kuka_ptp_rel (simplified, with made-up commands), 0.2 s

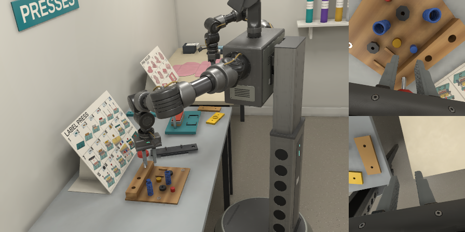R joints 118 57 -126 112 -74 10 126, 460 -420 993, 0 0 -100, 27 -96 0, 29. L joints 114 82 -130 119 -74 -5 -99, 340 520 903, 0 0 -100, 69 72 0, 28. Torso joints 758. Base. Camera -508 1626 1759, 48 -76 -43, -86 -49 -9

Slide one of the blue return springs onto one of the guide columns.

R: PTP_REL {A1 0.21, A2 0.18, A3 0.04, A4 0.47, A5 -0.12, A6 -0.09, A7 0.27}
L: PTP_REL {A1 0.53, A2 1.54, A3 0.28, A4 0.22, A5 -0.16, A6 -0.15, A7 -1.16}
